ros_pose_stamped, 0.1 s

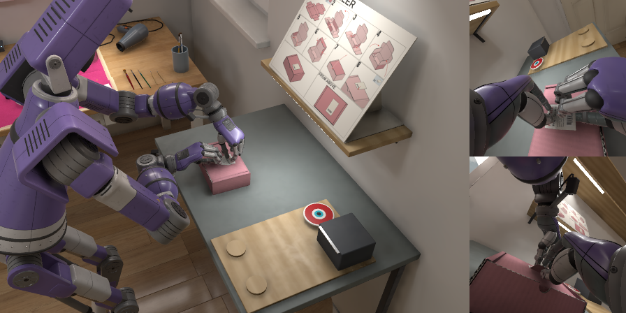R 488 13 878, 81 -12 -57, 54 -19 82, 8, tips 16 36 124, 21 59 125, 3 60 125, -12 55 121. L 539 5 871, 0 -1 -100, -44 90 -1, 1, tips 16 -35 124, 16 -58 125, 6 -44 74, -10 -40 66. Base. Camera 45 -1029 1891, 33 67 -66, 90 -44 0
right_pose: {position: {x: 0.4881, y: 0.0134, z: 0.8775}, orientation: {x: 0.699, y: 0.544, z: 0.323, w: 0.334}}
right_gripper: {position: 0.0081}
right_thumb: {thumb_x: 0.0156, thumb_y: 0.0364, thumb_z: 0.1235}
right_index: {index_x: 0.0211, index_y: 0.0590, index_z: 0.1250}
right_middle: {middle_x: 0.0034, middle_y: 0.0600, middle_z: 0.1252}
right_ring: {ring_x: -0.0122, ring_y: 0.0552, ring_z: 0.1214}
left_pose: {position: {x: 0.5390, y: 0.0049, z: 0.8712}, orientation: {x: -0.224, y: 0.975, z: -0.005, w: 0.001}}
left_gripper: {position: 0.0011}
left_thumb: {thumb_x: 0.0155, thumb_y: -0.0347, thumb_z: 0.1240}
left_index: {index_x: 0.0161, index_y: -0.0582, index_z: 0.1247}
left_middle: {middle_x: 0.0064, middle_y: -0.0435, middle_z: 0.0743}
left_ring: {ring_x: -0.0102, ring_y: -0.0404, ring_z: 0.0658}
base: {forward: 0.0000, left: 0.0000, turn_left: 0.000}

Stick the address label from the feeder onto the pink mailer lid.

right_pose: {position: {x: 0.4818, y: 0.0142, z: 0.8785}, orientation: {x: 0.699, y: 0.544, z: 0.323, w: 0.333}}
right_gripper: {position: 0.0063}
right_thumb: {thumb_x: 0.0163, thumb_y: 0.0380, thumb_z: 0.1231}
right_index: {index_x: 0.0211, index_y: 0.0589, index_z: 0.1250}
right_middle: {middle_x: 0.0034, middle_y: 0.0601, middle_z: 0.1252}
right_ring: {ring_x: -0.0122, ring_y: 0.0548, ring_z: 0.1213}
left_pose: {position: {x: 0.5381, y: 0.0066, z: 0.8621}, orientation: {x: -0.225, y: 0.974, z: 0.000, w: -0.001}}
left_gripper: {position: 0.0157}
left_thumb: {thumb_x: 0.0152, thumb_y: -0.0279, thumb_z: 0.1251}
left_index: {index_x: 0.0131, index_y: -0.0732, index_z: 0.1277}
left_middle: {middle_x: 0.0064, middle_y: -0.0427, middle_z: 0.0737}
left_ring: {ring_x: -0.0102, ring_y: -0.0406, ring_z: 0.0661}
base: {forward: 0.0000, left: -0.0001, turn_left: 0.000}
